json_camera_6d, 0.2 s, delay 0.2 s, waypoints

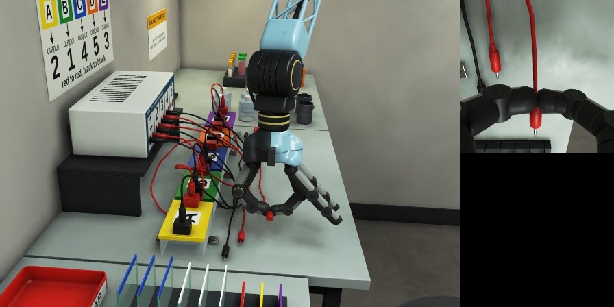R 80 120 946, -1 96 28, 99 4 -11, 0, tips 0 -13 156, 30 125 157, 0 8 158, -30 124 157. Base. Camera 550, 2 -92 -39
{"arm": {"position": [0.080, 0.120, 0.946], "rotation": [0.122, -0.276, 0.953, 0.992, 0.044, -0.115], "gripper": 0.000, "thumb": [0.000, -0.013, 0.156], "index": [0.030, 0.125, 0.157], "middle": [0.000, 0.008, 0.158], "ring": [-0.030, 0.124, 0.157]}, "base": [0.000, 0.000, 0.000]}

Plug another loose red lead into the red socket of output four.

{"arm": {"position": [0.051, 0.024, 0.991], "rotation": [0.365, -0.262, 0.893, 0.931, 0.121, -0.345], "gripper": 0.000, "thumb": [0.000, 0.001, 0.148], "index": [0.030, 0.126, 0.156], "middle": [0.000, -0.014, 0.143], "ring": [-0.030, 0.128, 0.154]}, "base": [0.000, 0.000, 0.000]}
